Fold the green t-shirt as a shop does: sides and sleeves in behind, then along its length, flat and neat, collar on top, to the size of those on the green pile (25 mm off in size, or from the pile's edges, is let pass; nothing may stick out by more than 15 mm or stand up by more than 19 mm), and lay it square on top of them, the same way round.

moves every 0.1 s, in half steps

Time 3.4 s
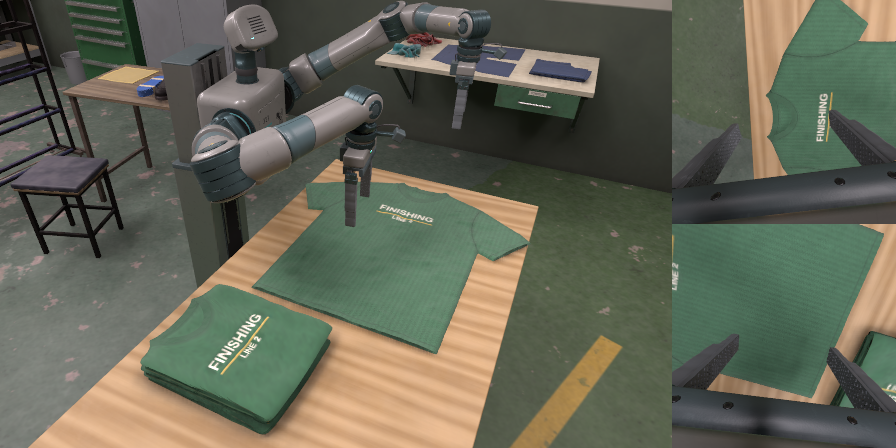C534 R516662508500600500471500404128e448608458 L594642602500600500471500404128e549588674

R499498503 L499498503
R499494503 L499496503
R499486503e504488500 L499486503e502492495
R499472503e504476500 L497474503e503478497
R497458503e504460500 L497458503e503462497
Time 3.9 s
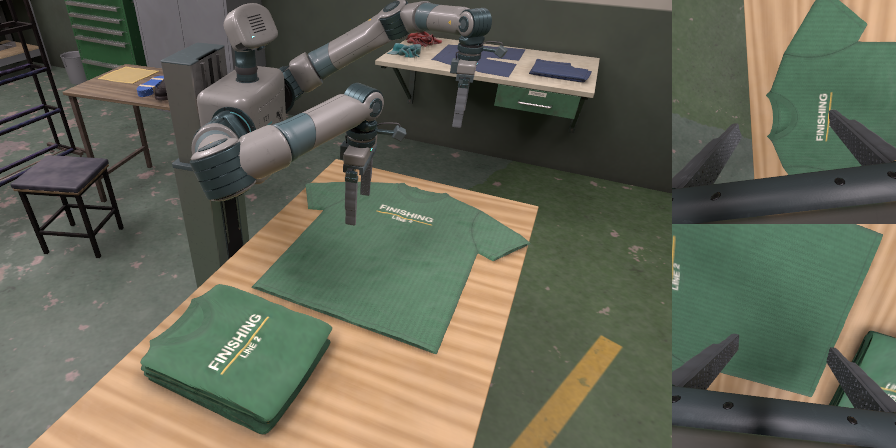C534 R516660508500600500471500404128e448606458 L594640602500600500471500404128e549586674

R497446503e504450500 L497448503e502454495
R497436503e505444502 L499436503e502448493
R499432503e505440502 L499432503e499444492
R499434503e505442502 L499434503e499444492
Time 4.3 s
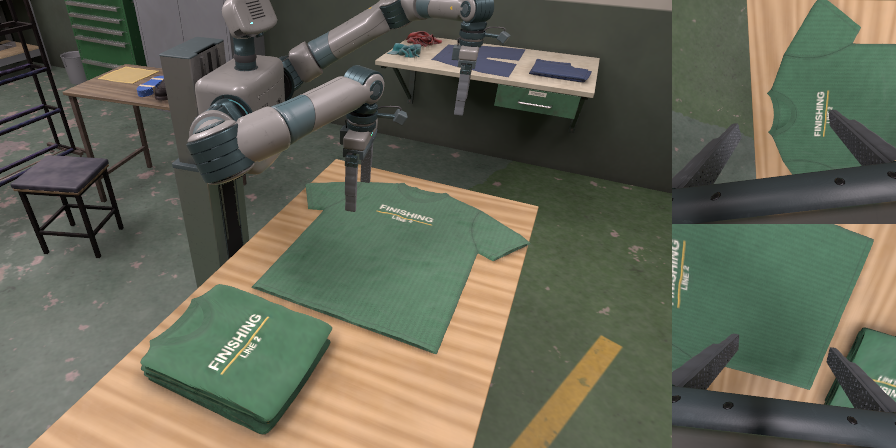C534 R515650508500600500471500404128e448597458 L594630602500600500471500404128e549576674

R499440503e505444502 L497440503e500448494
R499446503e504448500 L497448503e502452495
R499448503e504450500 L499448503e502452495
R499446503e504450500 L499448503e502452495
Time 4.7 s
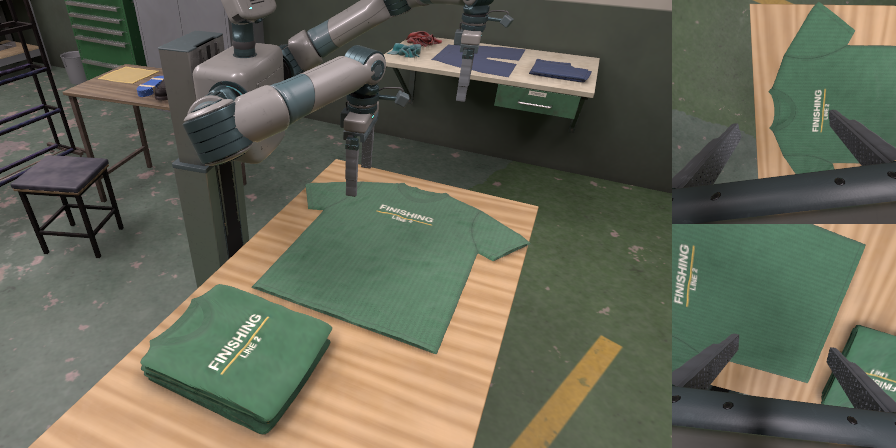C534 R515640508500600500471500404128e448587458 L594620602500600500471500404128e549567674

R499446503e504450500 L499446503e502452495
R499446503e504448500 L497446503e502452495
R499448503e504448500 L497448503e502452495
R499446503e504448500 L497448503e502452495
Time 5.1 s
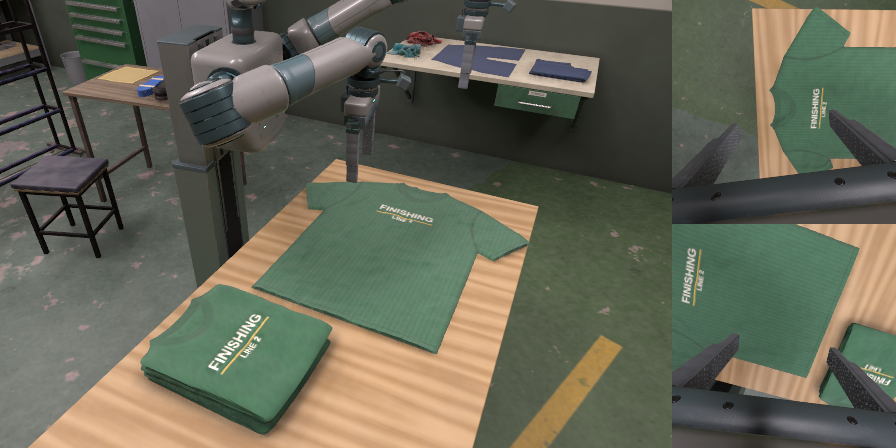C534 R516631508500600500471500404128e448578458 L594611602500600500471500404128e549558674

R497446503e504450500 L499448503e502452495
R497446503e504448500 L499446503e502452495
R497448503e504448500 L499446503e502452495
R499452503e504450500 L497452503e503454497
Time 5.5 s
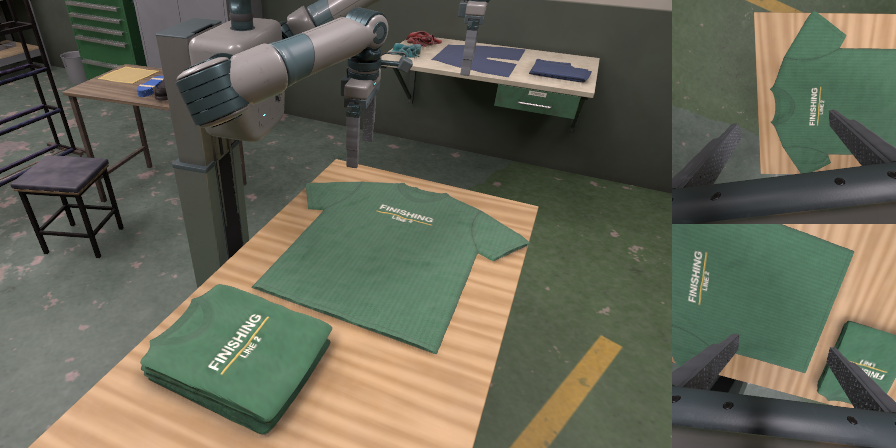C534 R515622508500600500471500404128e448569458 L594602602500600500471500404128e549549674

R499460503e504456500 L497462503e506458498
R499474503e504470500 L498474505e506474498
Le505490496
L499496503
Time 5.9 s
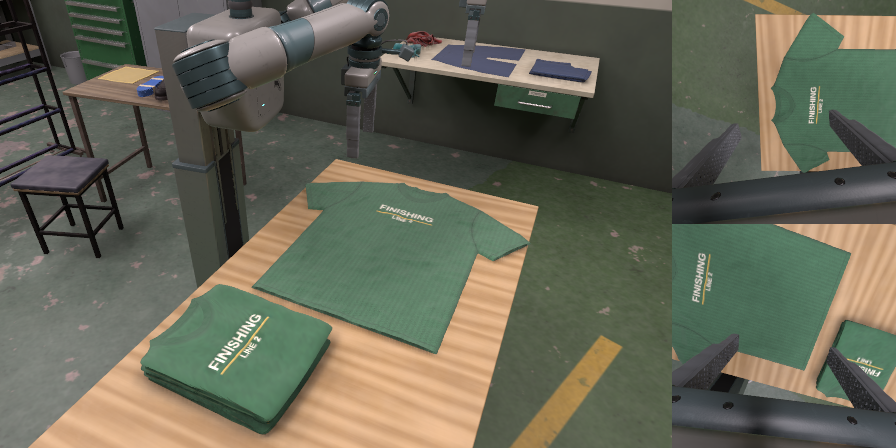C534 R515618508500600500471500404128e448563458 L594597602500600500471500404128e550543674

L499498503
hold
hold
R492506501500508500500 L490510506500494500500
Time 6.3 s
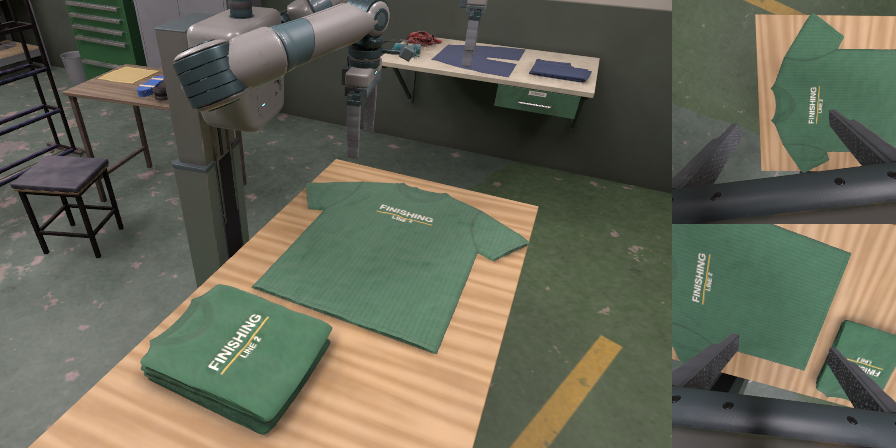C534 R516617508500600500471500404128e448563458 L594597602500600500471500404128e550543674

R486518497500514500494 L483524511500488500494
R481530495500522500500 L475540514500482500500
R478534493500524500497 L472546515500480500496
R476538492500528500500 L468552517500478500500
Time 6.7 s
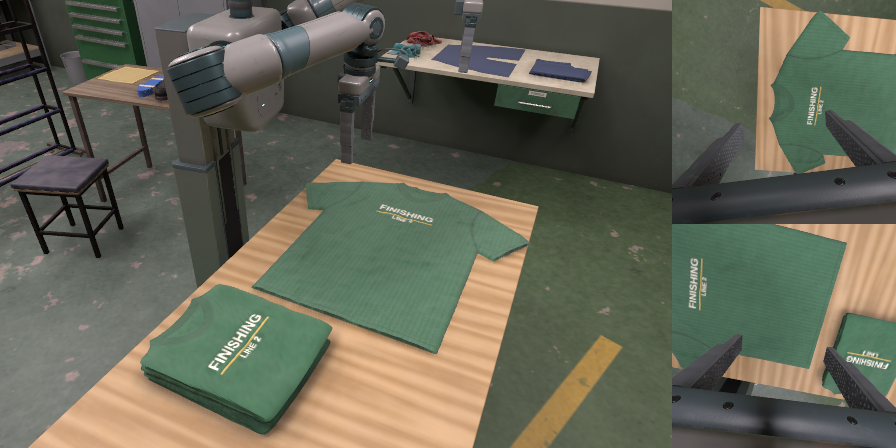C534 R513621507500600500463500407119e446565456 L591602603500600500478500402117e550544678

R473542491500530500495 L466554517498476501496e503510531
R470546490500532500500 L462560519498474501500
R470550488500534500496 L460562520498472501495
R468552489500536500500 L458568520500470500500
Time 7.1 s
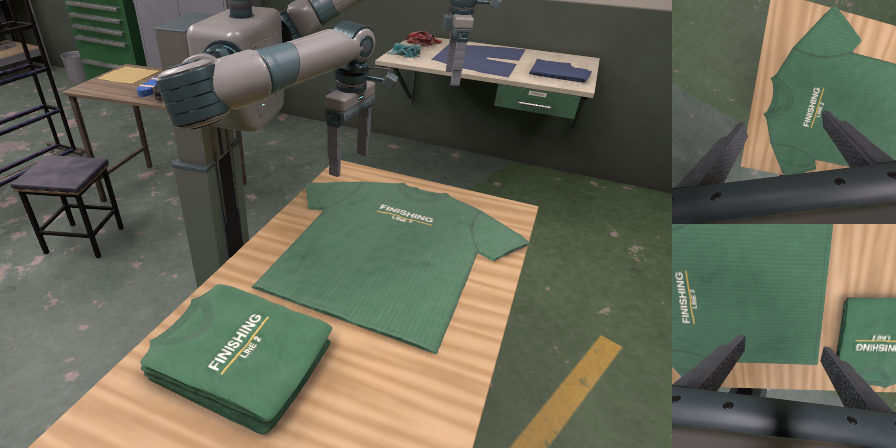C534 R508630504500600500444500417110e440570454 L585613606500600500495500400109e550546685

R467554487500538500495 L457570521500468500495
R465556488498540501500 L457574521500468500500
R465558486499542498494e466528489 L455576522500466500495e502516523
R465560486500542500500 L454578524500466500500e503514520
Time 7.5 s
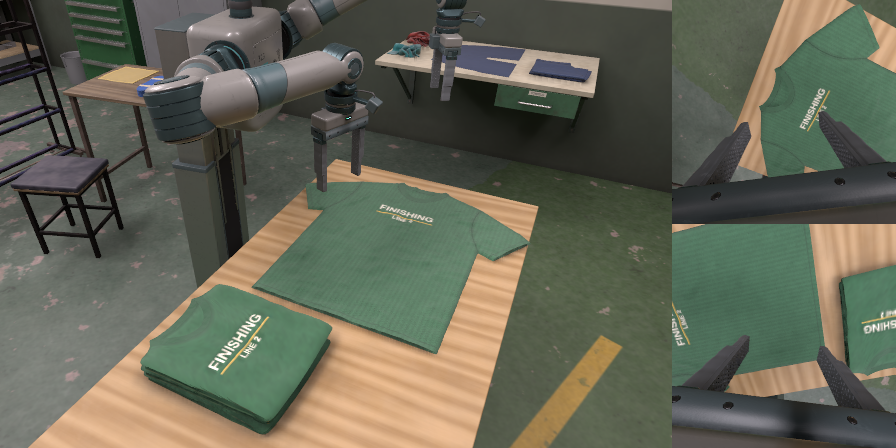C534 R503640501500600500426500433099e434576451 L578626609500600500515500401099e551548690

R463562486500542500495 L452578525498466501495e503516518
R463562486500544500500 L451580523498464501500e506520517
R462564485500544500495 L451582523499464503495e508522514
R464562484500544500500 L451582523501464502500
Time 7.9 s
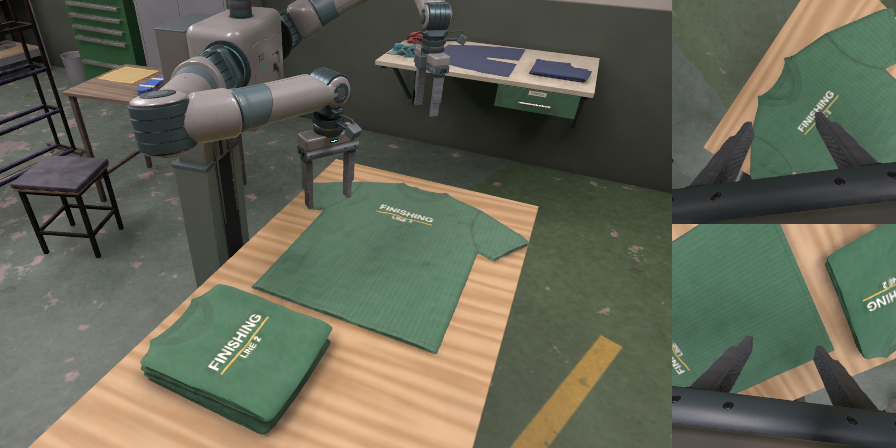C534 R497652499500600500411500454089e427582450 L569641613500600500536500407089e551551693

R462564485500544500494 L451582523500464500494
R463562486500544500500 L451582523500464500500
R463562486498544501495 L453580522498464501495
R465562486498542501500 L454580524498466501500e511526500
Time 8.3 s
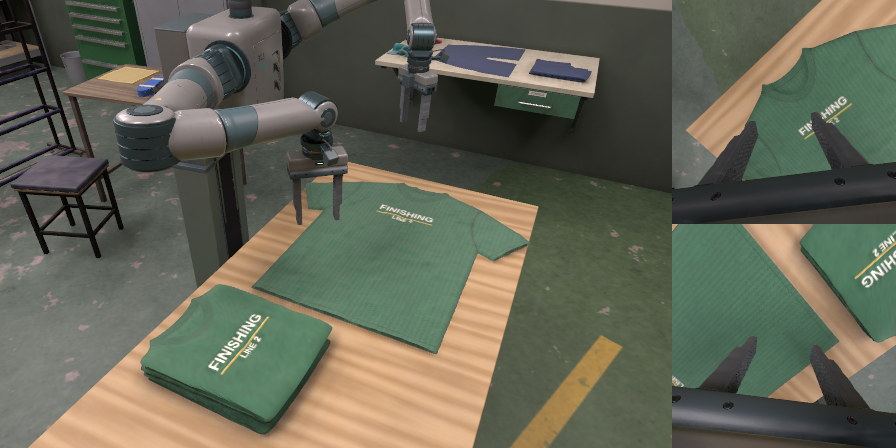C534 R490663495500600500402500480078e420588449 L561655616500600500555500417078e553555695

R465560486499542498496 L454578524500466500496
R465558486499540498500 L455576522500466500500e516536496
R465556486500540500495 L455574522500468500495e520558507
R467554487500538500500 L457572521500468500500e521564509
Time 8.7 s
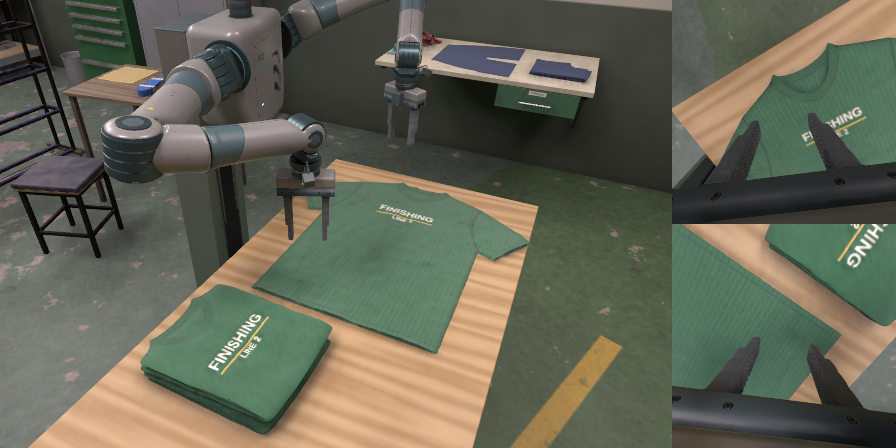C534 R485673493500600500400500502069e413593449 L554667619500600500569500428069e555561695

R470552488500536500497 L461570521500470500497
R472548489500534500500 L462564519500472500500e517562504
R472546489500532500497 L463560516498474501497e514570509
R472544489500530500500 L465556515498474501500e512566510
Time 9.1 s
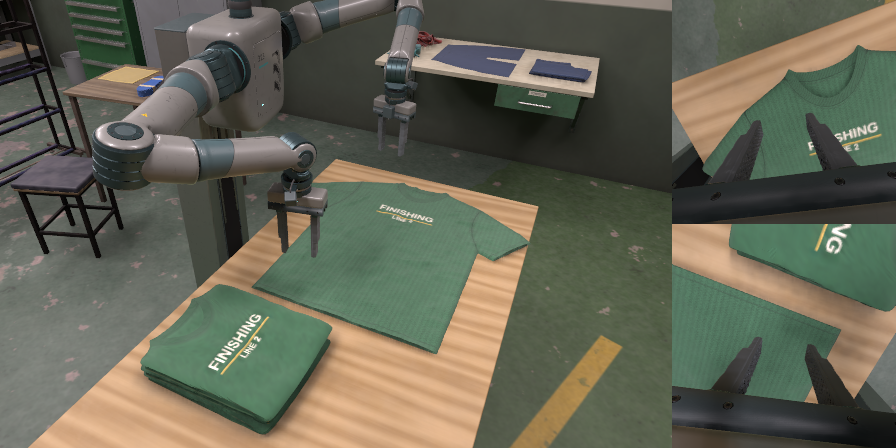C534 R480682490500600500403500523063e407597450 L548680622500600500581500441063e558572696

R475540490499528498497 L470552516500476500497e511554506
R477536492497526499500 L473546514500480500500e508542499
R481530495498522501500 L475540514500484500500
R488518496500514500500 L482526509500488500500
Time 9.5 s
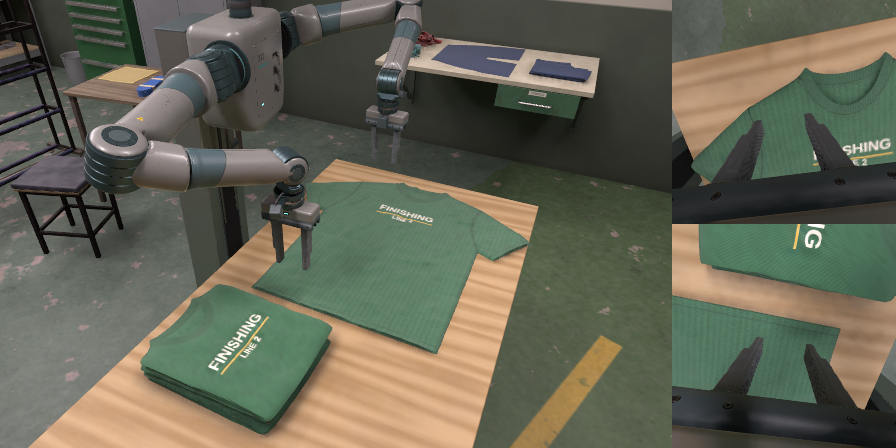C534 R476690488500600500409500541060e404599450 L542690625500600500589500454060e560580697

R493508498
hold
hold
hold
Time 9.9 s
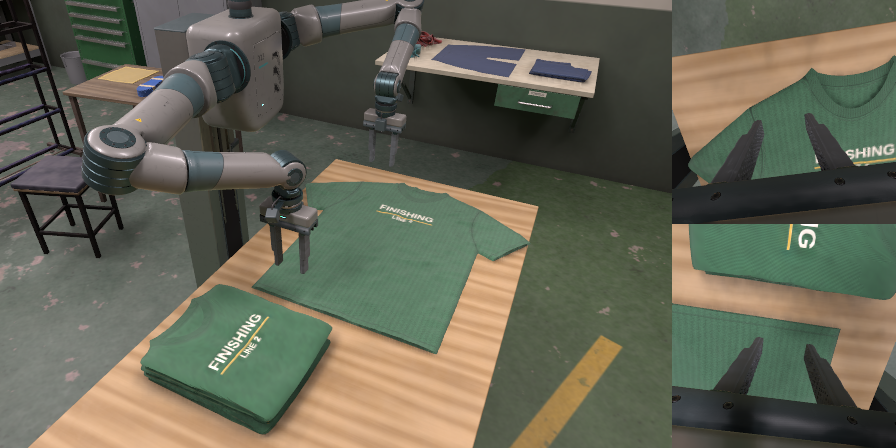C534 R475691488500600500410500543060e402599451 L541691625500600500590500457060e560582697

hold
hold
R500496504
R498494505 L500498504
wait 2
R499498503 L497498503
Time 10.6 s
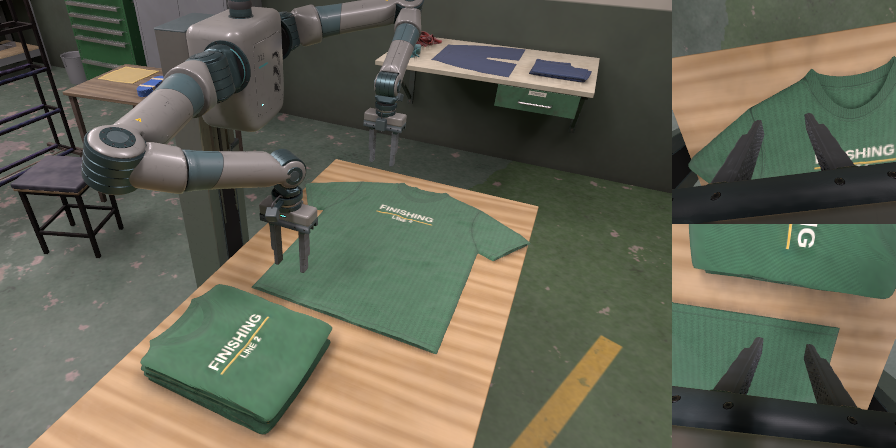C534 R475691488500600500410500543060e402599451 L541691626500600500590500457060e560581697

hold
hold
R499506503 L499508503
R498516501 L499518503
R498526501 L499528503
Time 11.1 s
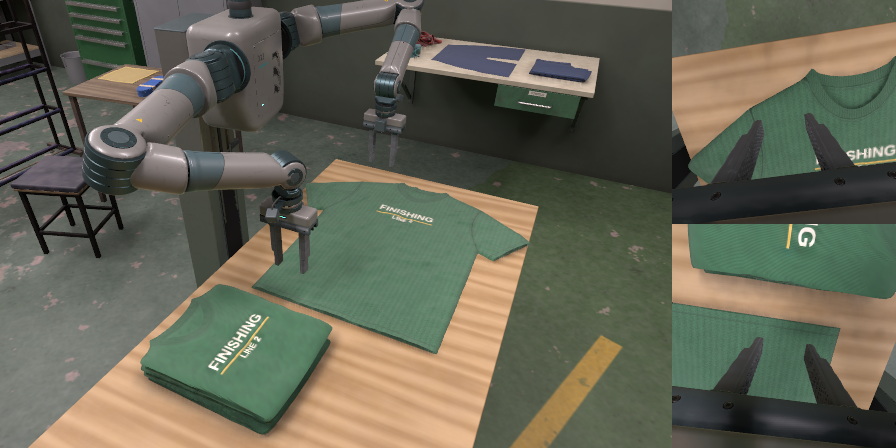C534 R475692488500600500410500543060e403599450 L541692626500600500590500457060e560582697

R497532499 L501532502
R498536501 L500536504e503544503
R496538501 L500540504e502556512
R498540501 L500544504
